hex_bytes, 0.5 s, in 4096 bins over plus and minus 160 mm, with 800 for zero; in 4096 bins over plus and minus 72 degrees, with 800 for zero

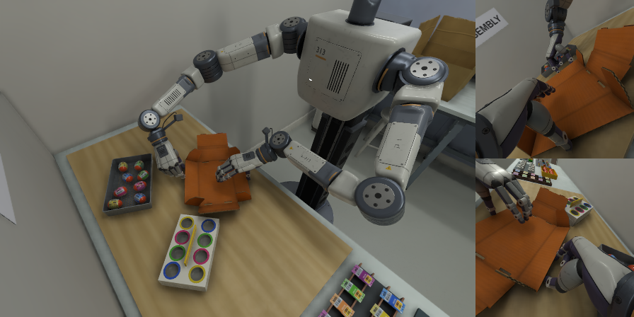R -199 657 572, 34 93 9, 26 0 -96, 24, tips 15 19 125, 14 73 125, 6 43 74, -10 40 66, -21 39 60. L -10 642 540, -35 94 -6, 92 35 16, 96, tips 14 20 120, 21 -100 126, 4 -101 125, -13 -102 122, -28 -101 104. Base. Camera 688, 1 71 70, 100 -2 0

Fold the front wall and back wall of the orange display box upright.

85F8067DD800800800BDB8008008008128097FC8008008008008008008008008007FD7AD7E880080080027380E75081D800800800800800800800800800800800800800800800
